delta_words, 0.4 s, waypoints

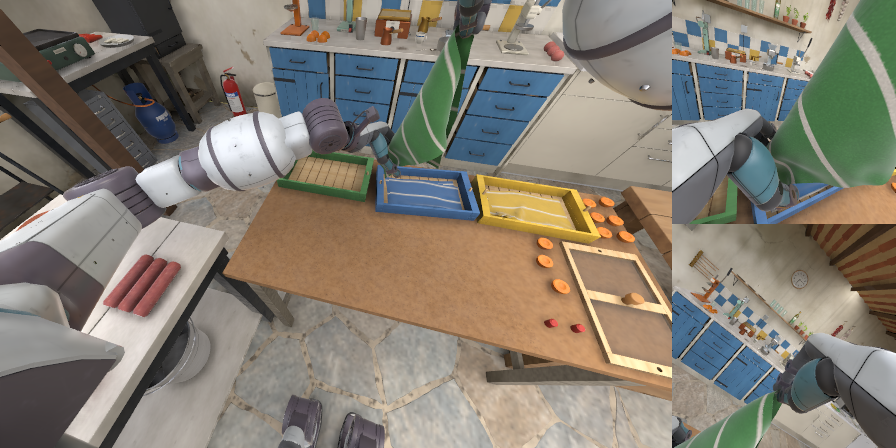R 216 106 481, 30 85 43, 23 -50 84, 0, tips 21 54 152, 33 64 155, 6 59 153. L 170 410 504, 67 72 -19, -27 -1 -96, 53, tips 22 -21 153, 29 -100 155, 6 -89 155. Base. Head 15 54. Camera 596, 0 81 58, 100 0 0

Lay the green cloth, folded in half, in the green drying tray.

R right 0t504526488i495478490m501493496 L close 14t500494500i500509500m500509500 B500500500
